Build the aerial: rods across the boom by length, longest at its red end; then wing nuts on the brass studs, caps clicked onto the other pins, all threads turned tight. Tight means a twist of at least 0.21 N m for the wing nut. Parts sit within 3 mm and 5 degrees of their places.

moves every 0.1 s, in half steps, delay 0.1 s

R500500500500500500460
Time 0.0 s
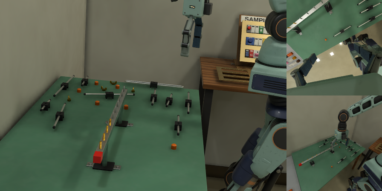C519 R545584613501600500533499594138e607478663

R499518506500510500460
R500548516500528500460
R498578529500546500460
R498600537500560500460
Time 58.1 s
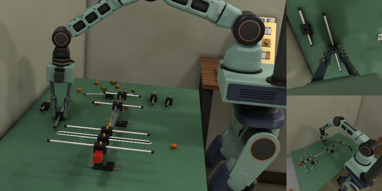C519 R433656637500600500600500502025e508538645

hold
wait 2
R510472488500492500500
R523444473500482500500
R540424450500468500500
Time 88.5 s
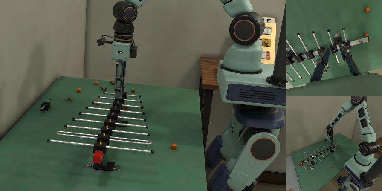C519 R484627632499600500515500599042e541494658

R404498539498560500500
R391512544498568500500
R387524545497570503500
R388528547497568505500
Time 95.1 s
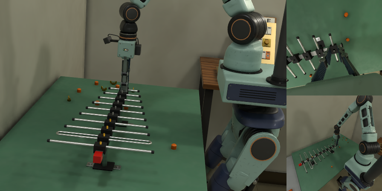C519 R491633658500600500508500600025e546495670

R500502500500500500513
hold
hold
hold
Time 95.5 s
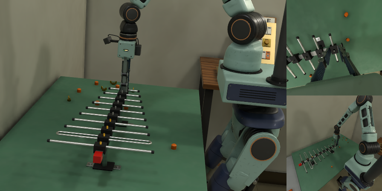C519 R490633658500600500507500600038e546495670

hold
hold
R501474504500500500494
R503452512500494500500e534480507
R506456538500480500500e538486522
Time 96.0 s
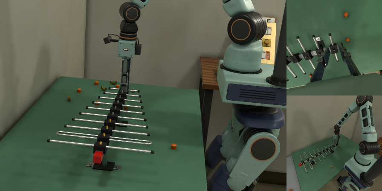C519 R490629658500600500507500600033e549492670

R507474568500466500500e535498539
R509498596500452500500
R511518614500442498500
R512530618500440498500
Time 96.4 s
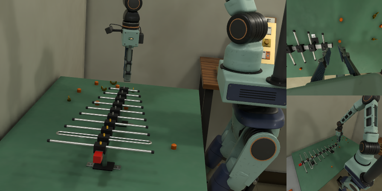C519 R492625675500600500478500598032e556495682

R511536616500440500500
R513540614502442500500
R513544614502442500500e521554575
R510546612502442500500e525560574
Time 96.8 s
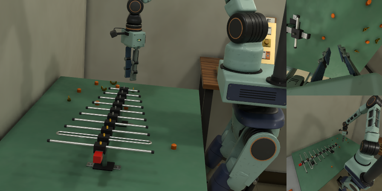C519 R495634700501600500438501579032e560505698

R513546614502442502500
R511544604502446502500
R508538590502452500500
R507526568502464500500
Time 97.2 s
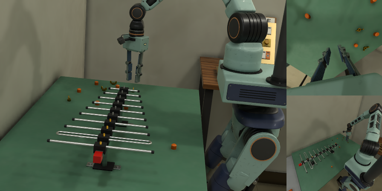C519 R497643724500600500412500547032e565519712

R503514542500478502500
R502506518502490502500
R499502506502496500500
hold
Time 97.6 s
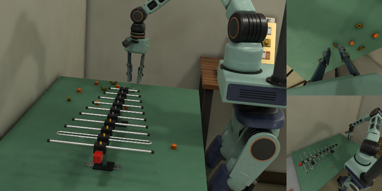C519 R498647732500600500406500533032e566523715

hold
R500500500
hold
R500516500
R498544498
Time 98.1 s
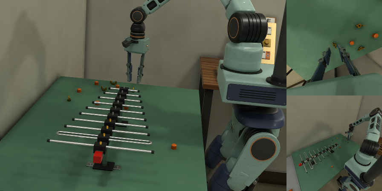C519 R498647732500600500406500533032e566523715

R497558497500498500500
R498550498
R500532500
R500514500
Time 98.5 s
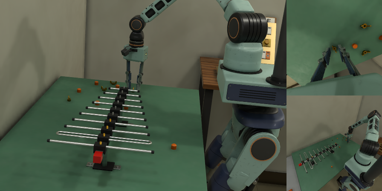C519 R498657732500600500405500532032e562529716

hold
hold
R500502500500500500468
hold
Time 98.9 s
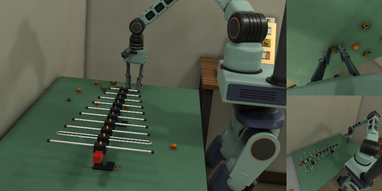C519 R498658732500600500405500532030e562529716

hold
R500500500
hold
hold
